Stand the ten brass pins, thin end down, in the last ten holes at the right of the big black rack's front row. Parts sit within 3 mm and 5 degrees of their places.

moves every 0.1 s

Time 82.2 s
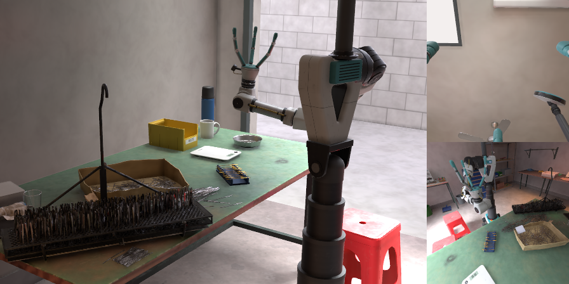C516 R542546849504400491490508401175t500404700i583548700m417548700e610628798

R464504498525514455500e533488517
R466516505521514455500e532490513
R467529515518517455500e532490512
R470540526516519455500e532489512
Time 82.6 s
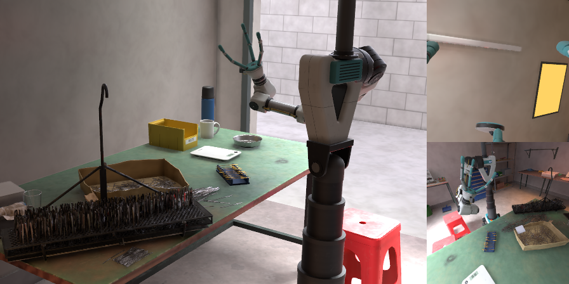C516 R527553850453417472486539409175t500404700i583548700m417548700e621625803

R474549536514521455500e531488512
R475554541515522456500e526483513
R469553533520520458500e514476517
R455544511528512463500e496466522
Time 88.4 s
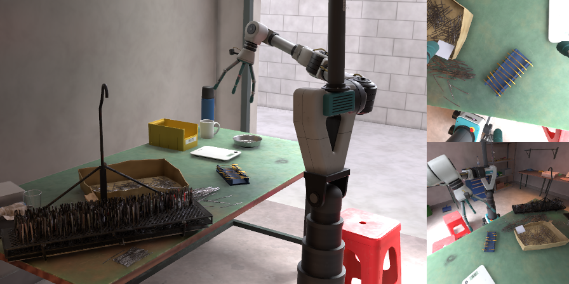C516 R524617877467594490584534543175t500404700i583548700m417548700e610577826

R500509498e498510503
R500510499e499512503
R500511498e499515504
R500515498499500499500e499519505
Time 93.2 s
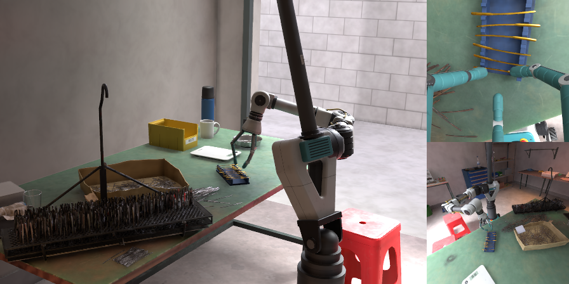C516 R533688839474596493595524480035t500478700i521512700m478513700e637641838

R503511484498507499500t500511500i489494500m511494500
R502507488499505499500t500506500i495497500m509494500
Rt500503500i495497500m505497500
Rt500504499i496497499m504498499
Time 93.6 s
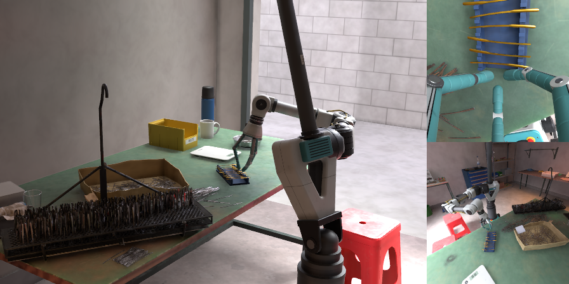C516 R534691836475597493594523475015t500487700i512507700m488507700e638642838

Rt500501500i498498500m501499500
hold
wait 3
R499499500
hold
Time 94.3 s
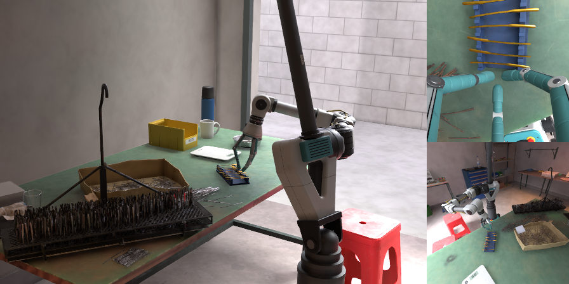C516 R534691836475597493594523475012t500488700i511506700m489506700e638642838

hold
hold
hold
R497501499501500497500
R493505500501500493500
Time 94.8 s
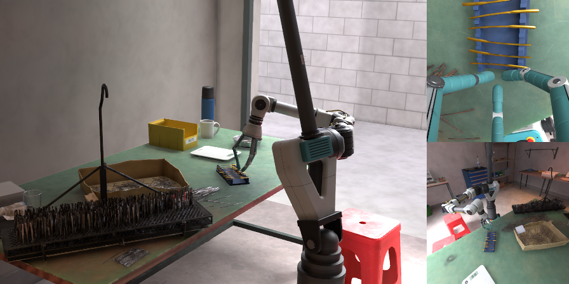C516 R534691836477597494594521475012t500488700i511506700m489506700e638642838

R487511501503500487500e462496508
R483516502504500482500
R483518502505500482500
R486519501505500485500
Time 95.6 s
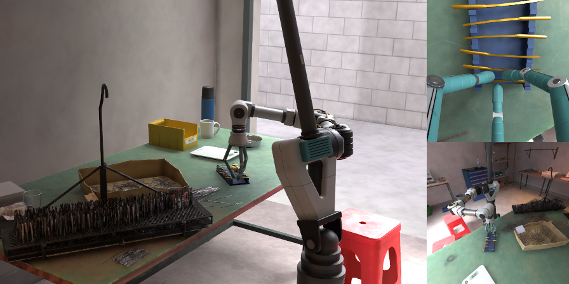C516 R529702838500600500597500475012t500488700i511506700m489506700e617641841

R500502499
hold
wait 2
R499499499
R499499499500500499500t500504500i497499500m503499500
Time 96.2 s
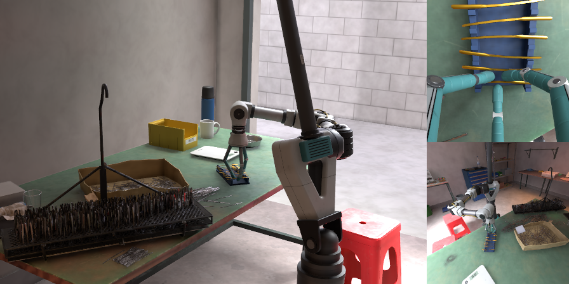C516 R529702838500600500597500475012t500488700i511506700m489506700e617642841

Rt500506500i495497500m505497500
Rt500506500i495497500m505497500
Rt500506500i495497500m501499500
Rt500500499i494497499
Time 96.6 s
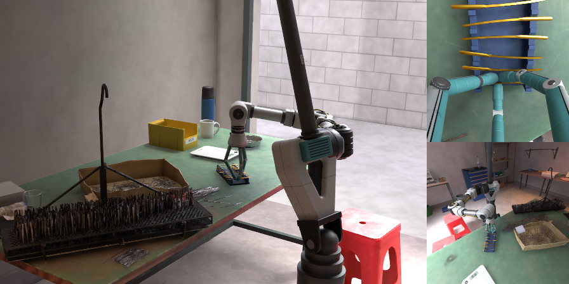C516 R529702838501600500597499475003t500494700i507503700m491505701e616642841

Rt500502499i497499499m504498498
hold
R501499499
R502499499
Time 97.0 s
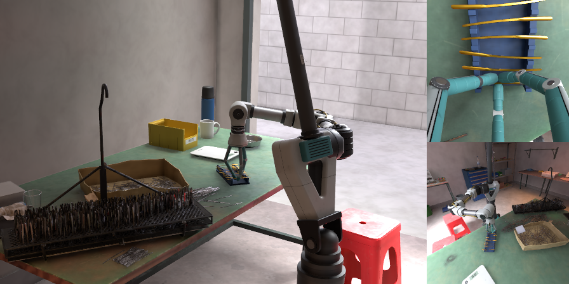C516 R529702838501600500597499475003t500494700i506503700m492505700e616642841

R505499499500499500500
R507498499
R509498499
R509498500500499500500
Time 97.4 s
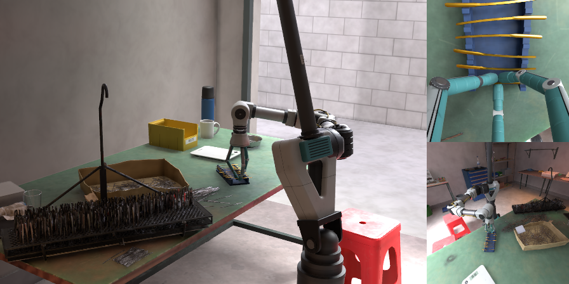C516 R531702838501600500597499476003t500494700i506503700m492505700e618642841

R508499500
Ri499500499m503498499
R503499499t500501500i499500500m501499500
Rt500499500i501500500m499500500
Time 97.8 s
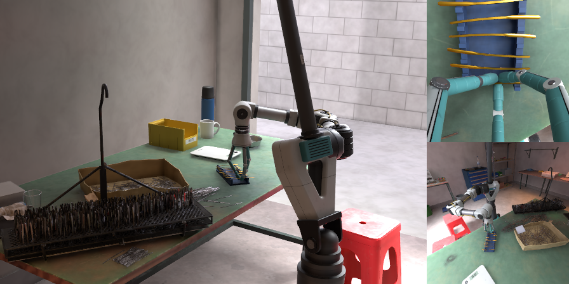C516 R533702839500600499597499477003t500493700i507503700m491505700e620642841

Rt500498500i501501500m499501500
Rt500498500i502501500m498501500
Rt500497500i502502500m498501500
Rt500495500i504503500m497502500
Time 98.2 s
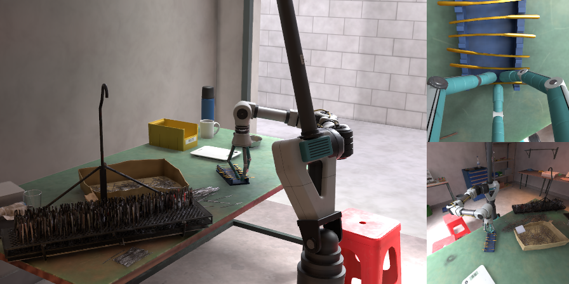C516 R533702839501600499597499477009t500490700i509505700m489506700e621642841

Rm499501500
Rm500500499
Rm501499499
Ri499500499
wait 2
R500495499
R500492499
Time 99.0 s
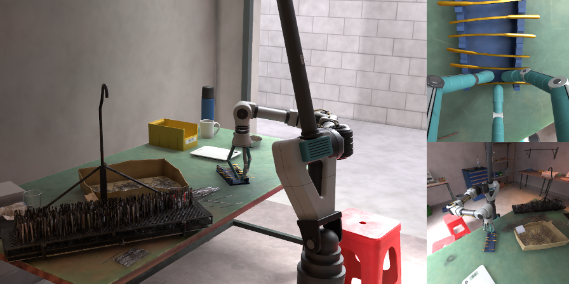C516 R533702839501600499597499477013t500487700i510507699m489506699e621642841

R502487499501499503500
R504485499501497506500
R509486500500493512500
R514489501500489518500
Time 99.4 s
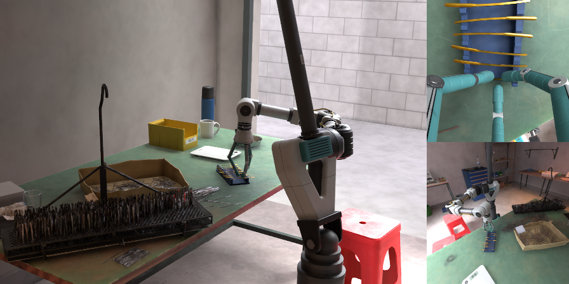C516 R534698839495600500598505480013t500487700i510507699m489506699e625641841

R517494502499486523500
R520497503499485526500
R520499503499484527500
R520500503499484528500
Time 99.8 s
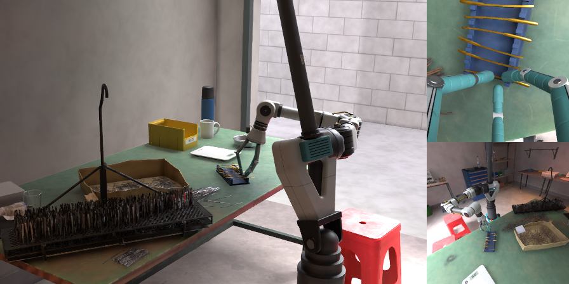C516 R538697840468595495595532496013t500487700i510507699m489506699e648643835

R519500503500484528500
R519501504500484528500
R518502505500485527500
R517504505500486525500
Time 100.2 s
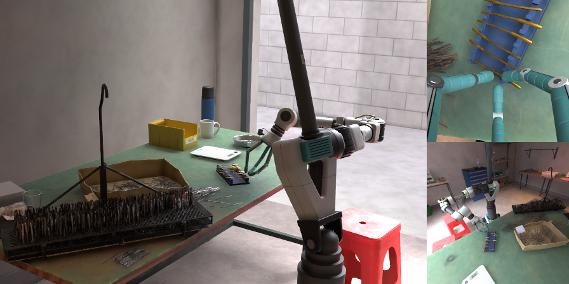C516 R542697840442580486580559512013t500487700i510507699m489506699e669643824

R513507505500490520500
R509510504500493515500
R504512502
R502512500
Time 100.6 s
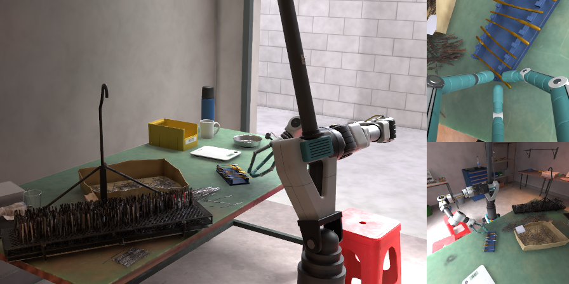C516 R545699841430568479566573518013t500487700i510507699m489506699e677641818

R500509499
hold
R499502498
hold
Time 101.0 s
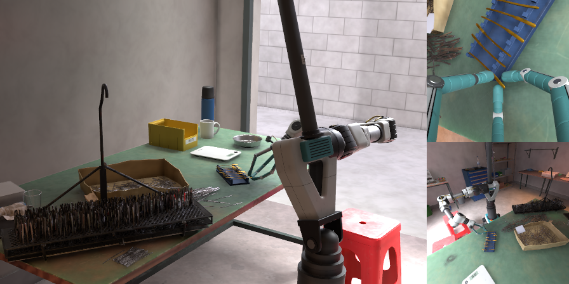C516 R545702842429567479565574519013t500487700i510507699m489506699e677641818

hold
hold
R500498499501498501500
R501497499501497501500t500504499i499499500m502499500
Rt500506499i497498500m504498500
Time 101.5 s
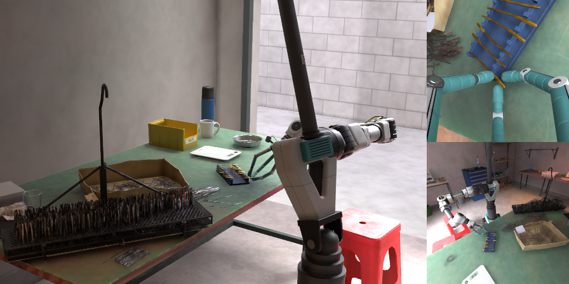C516 R545702841429567478564574520012t500488700i510506699m489506699e677641818

Rm504498500
R500498499500499500500t500504500i497498500m504498500
Rt500504500i497498500m504497500
Ri501500500m501500500
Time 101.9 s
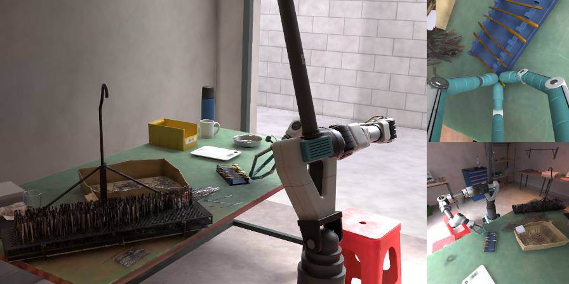C516 R545702841429567477563574521003t500494699i508504700m493504700e677642819

Rt500501500i498499499m503498499
Ri497499499
Rt500501500i496498499m504498499
R499496499
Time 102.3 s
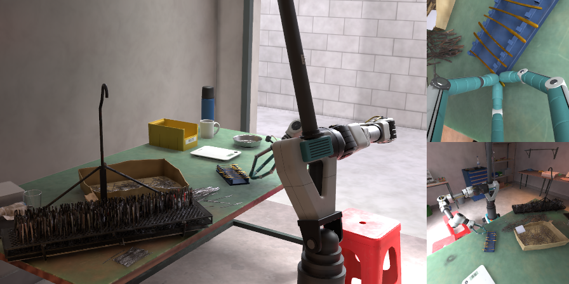C516 R545702841429567477563574521001t500495699i508504699m493503700e676642819

R499492498
R499485498
R499479498
R499476498
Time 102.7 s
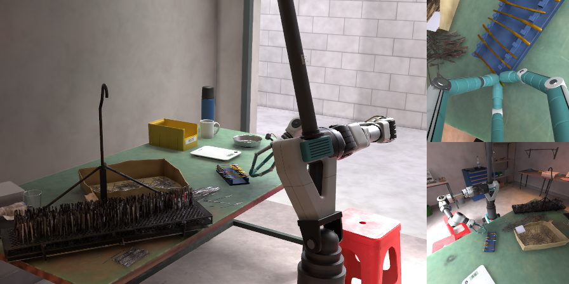C516 R545698841429567477563574521001t500496699i508504699m494503700e677641818

R498476498
R498479498
R498484499
R499491498
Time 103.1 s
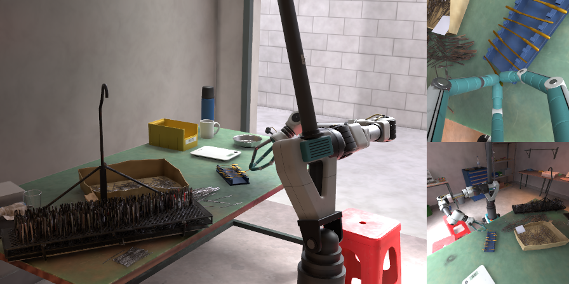C516 R545691841429567477563574521000t500496699i508504699m494503700e677640819

hold
hold
R500498499
hold
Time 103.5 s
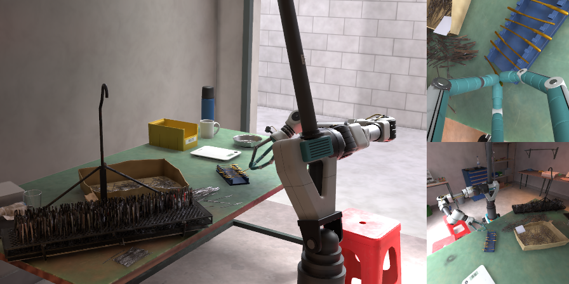C516 R545691841429567477563574521000t500496699i508504699m494503700e677640819

hold
R499494495502499500500
R498488490505497499500
R495479482511494498500
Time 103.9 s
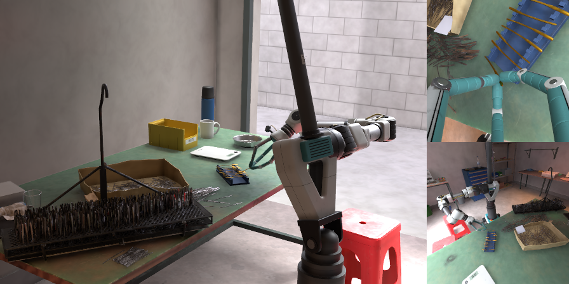C516 R544690840430567477563574523000t500496699i508504699m494503700e677640819

R492471474516490496500
R488464463523485494500
R486459454529480492500
R484457447534475490500e465498526
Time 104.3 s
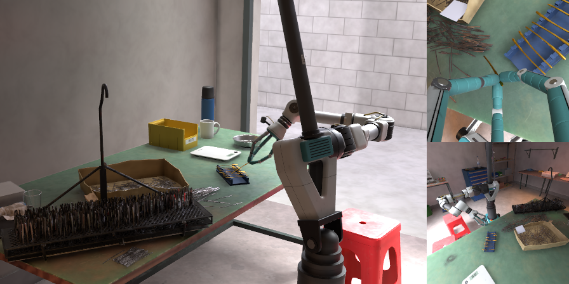C516 R542680830436575484561562548000t500496699i508504699m494503700e673639821

R483459443537471488500e451494534
R481462440537468487500e434491540
R480466438535465487500e419486540
R479469435533463487500e408479536
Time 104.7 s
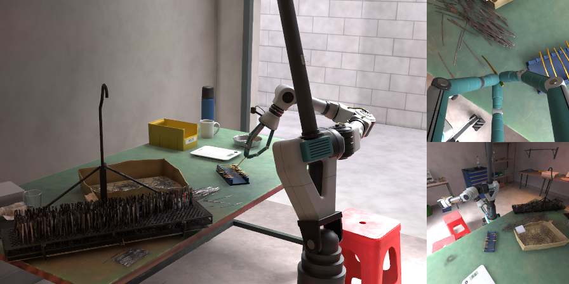C516 R537668812450587498543527586000t500496699i508504699m494503700e653637834

R479471433530461487500e401471528
R478474432528459487500e398465518
R477477431525457488500e399463507
R476481430522455489500e405462497
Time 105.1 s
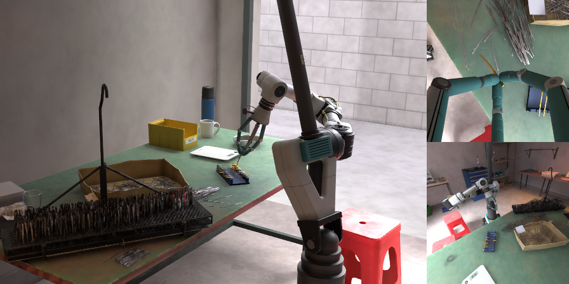C516 R530660791461592508500492600000t500496699i508504699m494503700e618626841

R476483429520454490500e417455488
R475485430517453492500e426458481
R474486430515452495500e431467477
R474489430513451497500e434481476
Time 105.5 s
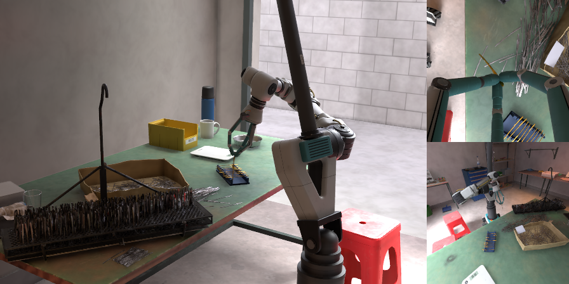C516 R523655768466594509448474581000t500496699i508504699m494503700e590611835

R472492432511450500500e439491475
R471494433510450503500
R470496434509450505500
R468499436509451508500
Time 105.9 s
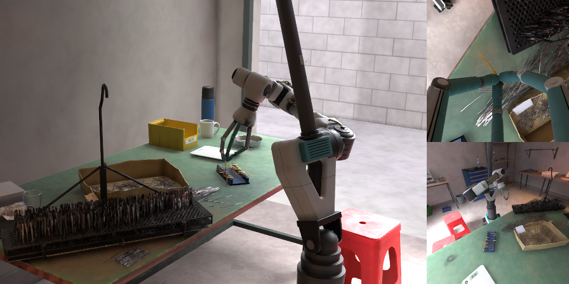C516 R513653745462593500414465537000t500496699i508504699m494503700e569608825

R465501438508452510500
R462503441507456511500
R460506445506461511500
R461507452505470509500
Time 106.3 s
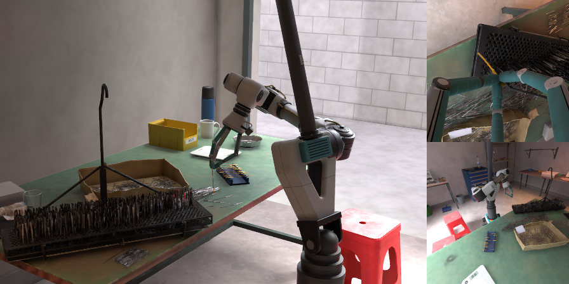C516 R501653725456589486412454487000t500496699i508504699m494503700e555612817

R465508460504478508500
R472507471502486505500
R480506480501492503500
R489503489
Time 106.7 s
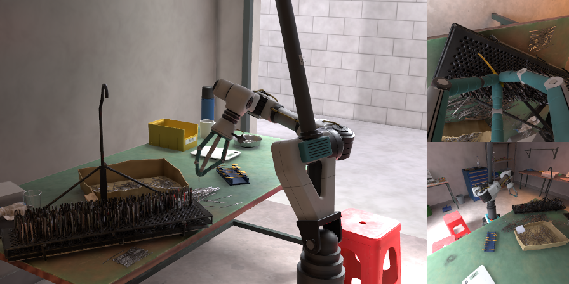C516 R491656713453586480420449468000t500496699i508504699m494503700e547615810

R495501494
R498500497500500501500
hold
hold
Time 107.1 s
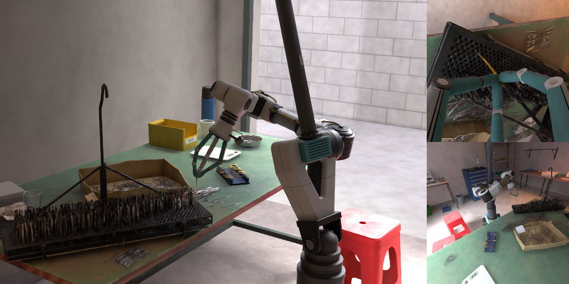C516 R489656712453586480421449468000t500496699i508504699m494503700e546615809

hold
R497501497
R491503494
R482507489501499500500
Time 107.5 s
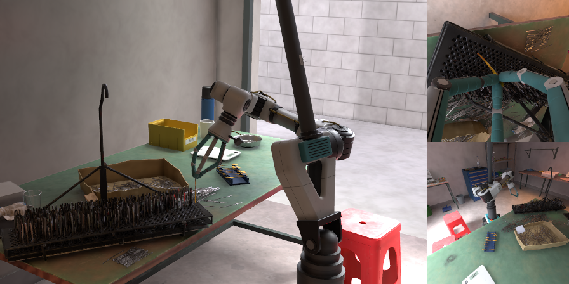C516 R488657711453586480421448468000t500496699i508504699m494503700e545616809

R475510485
R470513482501499499500
R467514481501499499500
R467514480
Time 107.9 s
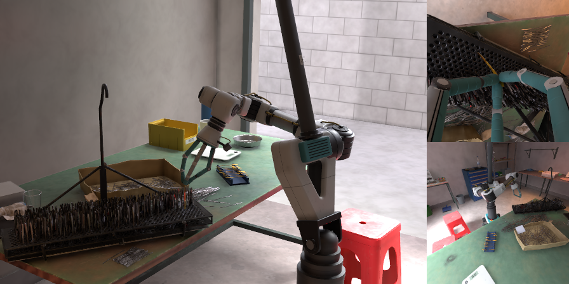C516 R478661706454587480420450466000t500496699i508504699m494503700e540617803

R468514481502499500500
R474512485
R481508488501499500500
R489504493
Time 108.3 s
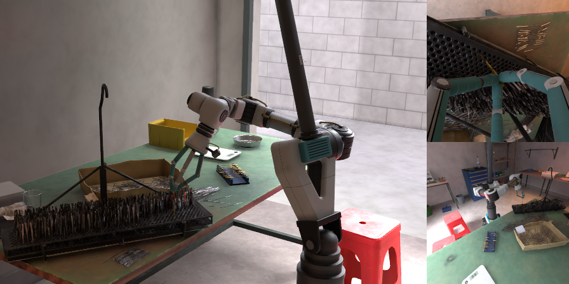C516 R470665701455587481421451464000t500496699i508504699m494503700e535618796

hold
hold
R500500499500500501500
hold
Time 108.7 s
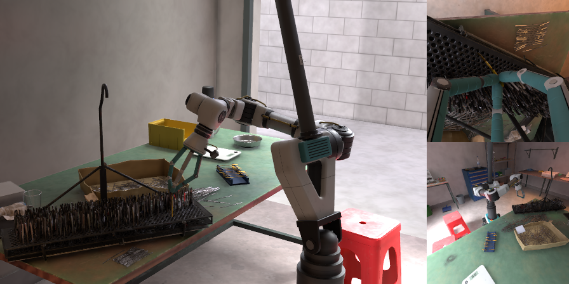C516 R469666701454587481421450464000t500496699i508504699m494503700e534619796

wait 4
R501499499
hold
hold
R500501498
R499503497
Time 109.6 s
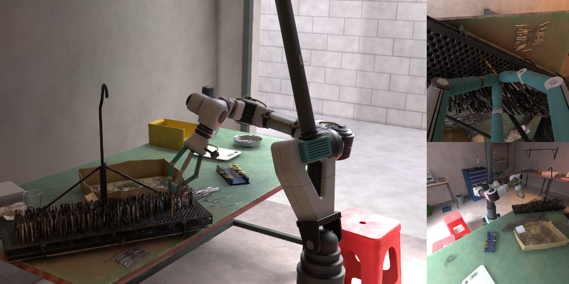C516 R469666701454587481421450464000t500496699i508504699m494503700e534619796

R498505497
R498507497
R499507498
R500507498
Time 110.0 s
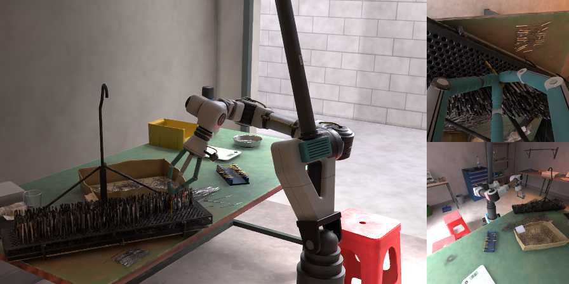C516 R468668700454587481421450464000t500496699i508504699m494503700e534620795

R500505498
R500504498
hold
hold
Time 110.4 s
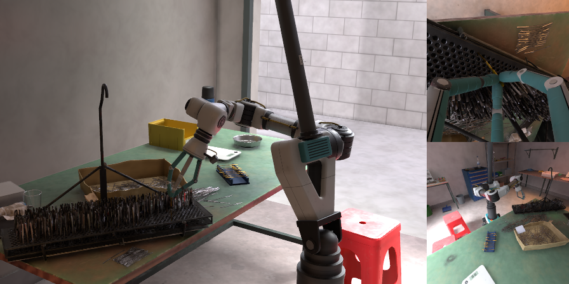C516 R468670700454587481421450464000t500496699i508504699m494503700e534621795

hold
R500501499
R500504500
R500508500
R500512500500499500500
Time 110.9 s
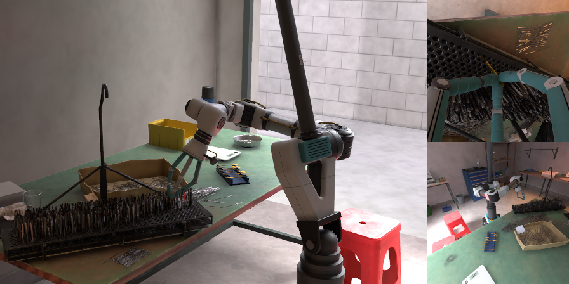C516 R468671700454587481421450464000t500496699i508504699m494503700e534621796

R500515499
R500516499
R500515499
R499513499
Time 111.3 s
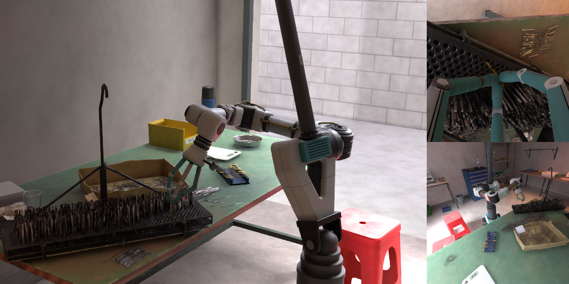C516 R468676700454587480421450464000t500496699i508504699m494503700e534624796

R499511499
R500508499
R501505499
R501503499
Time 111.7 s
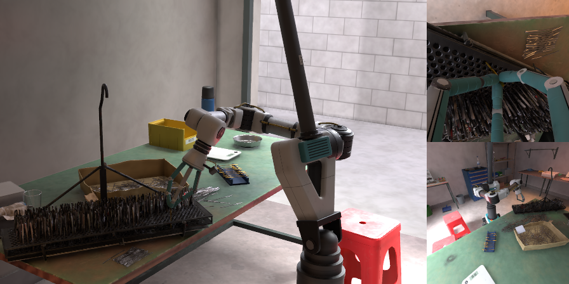C516 R468680700454587480421450464000t500496699i508504699m494503700e533626796

hold
hold
hold
Rt500499500i497499499m502499499
Rt500495500i500501500m499501499
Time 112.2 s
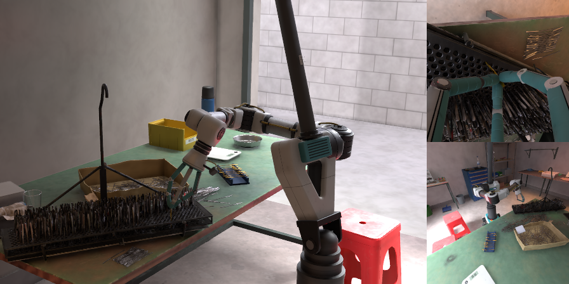C516 R468680700454587480421450464000t500496699i508504699m494503700e534626797

Rt500490500i504503500m495504499
Rt500490500i505504500m494505500
Rm495504500
hold
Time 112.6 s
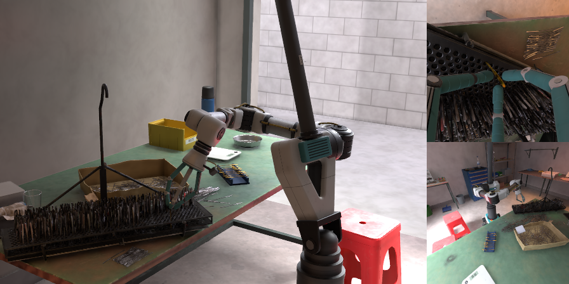C516 R468680700454587480421450464016t500485699i513507699m488507699e534626797

Rm499500500
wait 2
R501496499t500501500i498499500m501499500
R504493501
R510488504500502499500
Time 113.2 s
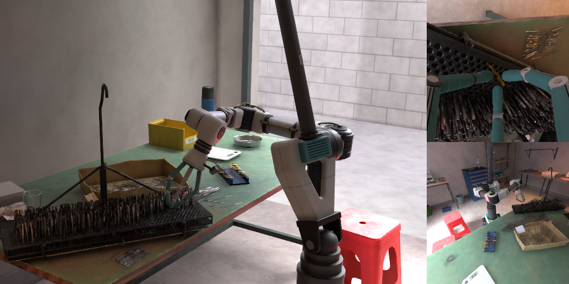C516 R468679701454587480421450464015t500485699i512507699m488507699e534626797

R518484509500504498500t500501500i498499500m502499500
R529479516499508497500
R538476524499512496500
R548475534498518495500t500501500i499499500
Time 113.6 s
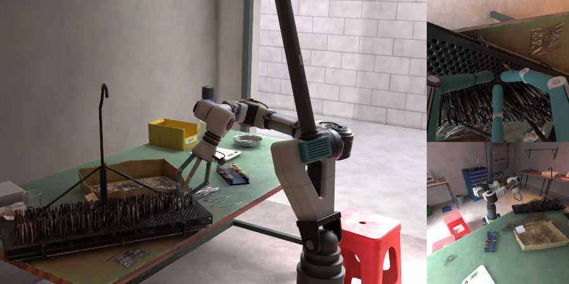C516 R478672707455588483417452472012t500486699i510506699m489506699e537622801

R553478543498522494500i501500500
R555481552498526494500
R554484558497527494500i501501500
R551487564497528494500
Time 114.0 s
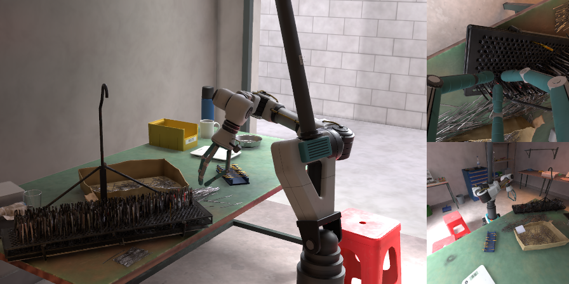C516 R496666725457590493410457499012t500487699i511506699m489506699e548616812

R547490568496528494500
R543493572496528494500
R539496574495528495500
R535498576495528495500
